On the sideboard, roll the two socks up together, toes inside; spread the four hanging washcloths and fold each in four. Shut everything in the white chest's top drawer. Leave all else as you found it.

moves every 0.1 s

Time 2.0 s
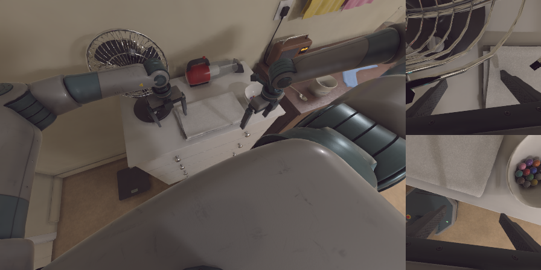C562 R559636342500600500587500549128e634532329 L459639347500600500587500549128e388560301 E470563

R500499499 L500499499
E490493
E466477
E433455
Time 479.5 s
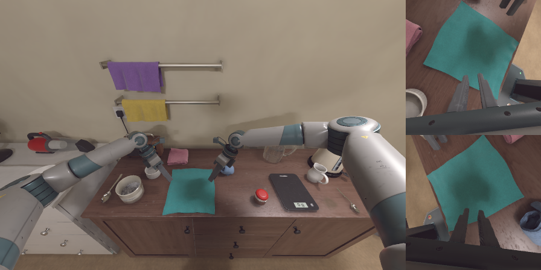C535 R509647363460591491553531579022e604553326 L455647364540591490551469420022e369590306 E500535

R500509531509482494500 L500508531509518507500
R500510532509482494500 L500510531509518507500
R500510533509482494500 L500510532509518507500
R500510533509482494500e466507512 L501510532509518506500
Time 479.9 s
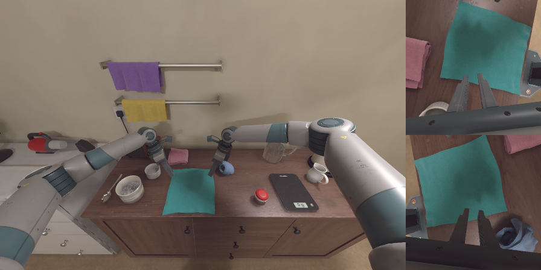C535 R509651375469595492535519592022e594556331 L455651376531595492533481407022e378588314 E500535

R500510533509482494500 L501509532509518506500
R500509533509482493500 L500509532509518507500
R500510533509482493500 L500510532509518507500
R500509532509482494500 L501509531509518506500
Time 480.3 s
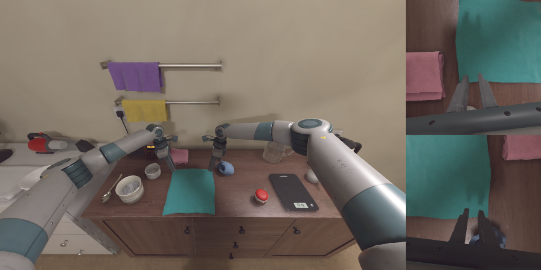C535 R509655388478598496513507599022e583559334 L455655388522597496511493401022e388587321 E500535

R501508526507486495500 L501508526507515505500
R501505519506490496500 L501504519506511504500
R501502510504494498500 L500501510
R500500503
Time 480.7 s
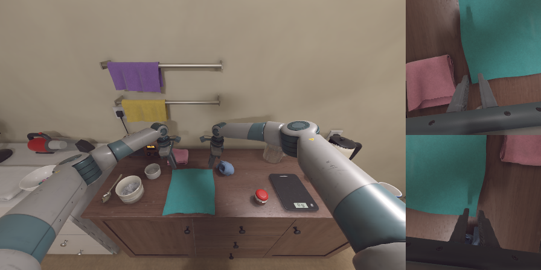C535 R509657394483598499501501600022e576561335 L455657394518598499499499400022e394586324 E500535

L500499500
hold
hold
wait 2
R501502499500500500514 L501503498500500500513
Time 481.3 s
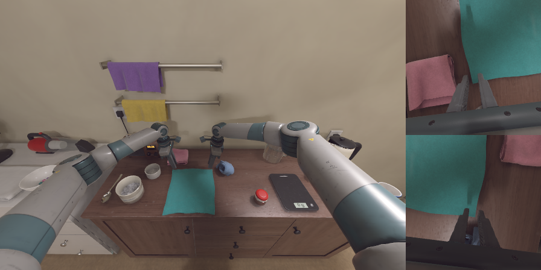C535 R509657394483598500501500600022e576561335 L455657395518598499499500400022e394586324 E500535

R501506499 L501507498
R500512499 L501512498
R500515499e490510501 L500515498501500501500
R500516499e491511500 L500517497
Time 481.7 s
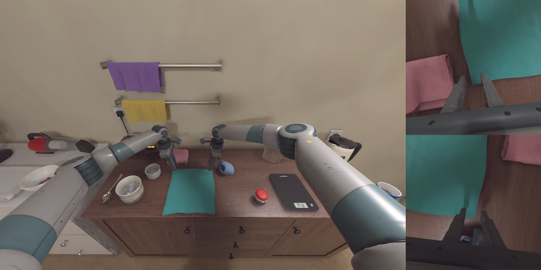C535 R509661394483598499501501600036e575564335 L455661394518598499499500400035e395588324 E500535

R500515499 L501516497
R500513498 L501513497
R500510498 L501510498
hold
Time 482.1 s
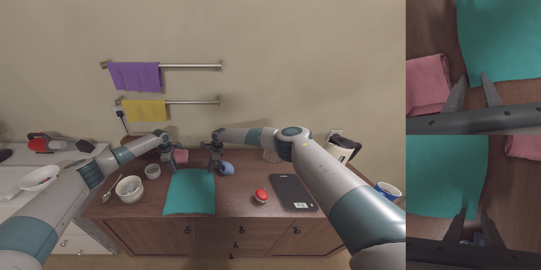C535 R509666394483598499501501600036e573567335 L455667394517599500499500400035e396590323 E500535

R501501499501501500500
hold
R501499499
hold
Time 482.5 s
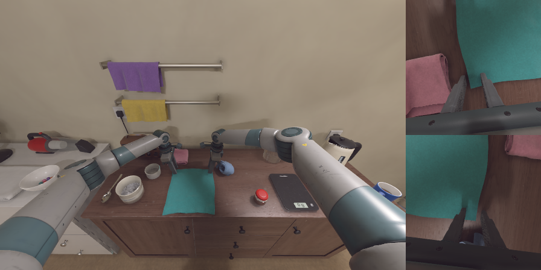C535 R509667395483598500502500600036e574567335 L455667394517599500499500400035e396591323 E500535

hold
L500499499
L500500499
R500500499 L501502499
R500501499 L501503499
R500502499 L502504499
